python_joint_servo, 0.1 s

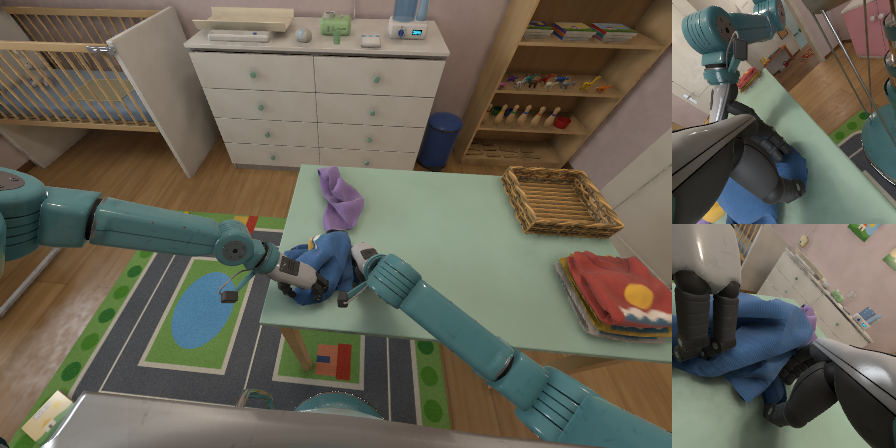R joints 25 16 -54 105 -2 -73 43, 435 -27 796, 5 2 -100, 96 26 5, 41, tips 15 19 124, 21 75 126, 4 74 125. L joints 82 42 -120 105 95 -19 -39, 369 101 797, 0 -5 -100, -4 100 -5, 41, tips 15 -19 124, 21 -75 125, 4 -74 125. Torso joints 326. Base. Camera 136 6 1375, 61 5 -79, 9 -100 0
right.servo_j([0.432, 0.271, -0.939, 1.836, -0.037, -1.268, 0.752])
right.gripper.move(0.041)
right.move_thumb(0.015, 0.019, 0.124)
right.move_index(0.021, 0.075, 0.126)
right.move_middle(0.004, 0.074, 0.125)
left.servo_j([1.431, 0.731, -2.094, 1.826, 1.661, -0.332, -0.677])
left.gripper.move(0.041)
left.move_thumb(0.015, -0.019, 0.124)
left.move_index(0.021, -0.075, 0.125)
left.move_middle(0.004, -0.074, 0.125)
torso.move(0.326)
base.move(0.000, 0.000, 0.000)

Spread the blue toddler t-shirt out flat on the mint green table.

right.servo_j([0.431, 0.271, -0.940, 1.833, -0.039, -1.264, 0.753])
right.gripper.move(0.039)
right.move_thumb(0.016, 0.022, 0.124)
right.move_index(0.021, 0.073, 0.125)
right.move_middle(0.004, 0.075, 0.125)
left.servo_j([1.423, 0.729, -2.091, 1.819, 1.669, -0.331, -0.691])
left.gripper.move(0.040)
left.move_index(0.020, -0.075, 0.125)
left.move_middle(0.003, -0.075, 0.125)
